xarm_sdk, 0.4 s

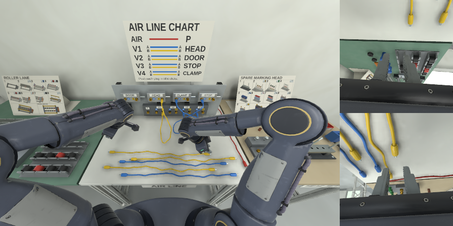R 378 -214 67, 0 -60 -80, 100 0 0, 25. L 415 300 163, 16 55 -82, -98 18 -7, 25. Base. Camera 56 -1 626, 74 -1 -67, -1 -100 0
right.set_servo_cartesian([377.9, -214.3, 67.1, 179.9, 36.7, 89.8])
right.set_gripper_position(192)
left.set_servo_cartesian([414.7, 299.8, 162.6, -175.3, 34.8, -97.9])
left.set_gripper_position(194)
base.move(0.0, 0.0, 0.0)

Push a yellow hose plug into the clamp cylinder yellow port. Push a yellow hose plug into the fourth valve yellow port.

left.set_servo_cartesian([398.9, 329.4, 112.4, -180.1, 36.6, -91.6])
